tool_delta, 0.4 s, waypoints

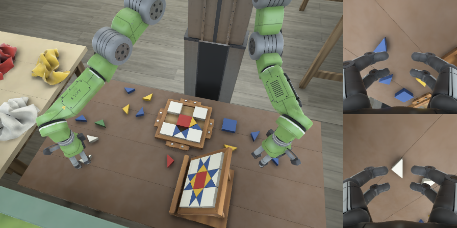R -396 865 368, 0 100 0, -47 0 88, 39, tips 18 -28 130, 18 27 130, -18 27 130, -18 -28 130. L 326 851 345, 0 100 0, -89 0 -46, 39, tips 18 28 131, 18 -28 131, -18 -28 130, -18 28 131. Base. Camera 914, -4 84 54, 100 4 0

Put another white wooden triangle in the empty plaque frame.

R500499526500500500490t500505500i500495500m500495500r500505500 L500500500500500500501t500500500i500500500m500500500r500500500 B500500500
